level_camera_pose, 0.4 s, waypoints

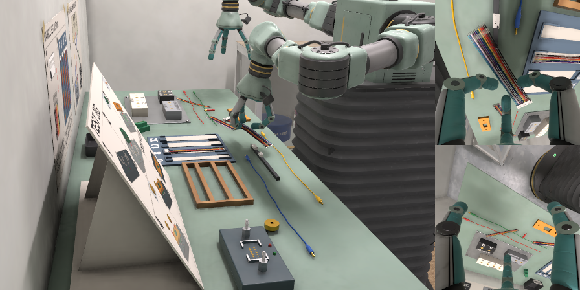R 48 277 1699, 0 100 0, 21 0 -98, 142, tips 0 -82 147, 71 41 147, -71 41 147. L 85 389 1206, -19 98 9, -66 -6 -74, 34, tips 0 27 133, 19 -14 131, -19 -14 131. Base. Camera 446, 1 35 94, 100 -3 0
R512569675500600500521500402142t500500500i500500500m500500500 L521597551481598509434494426034t500500500i500500500m500500500 B500500500

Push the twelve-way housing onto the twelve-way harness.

L521602561479598496492494400019t500495497i499503499m501503499
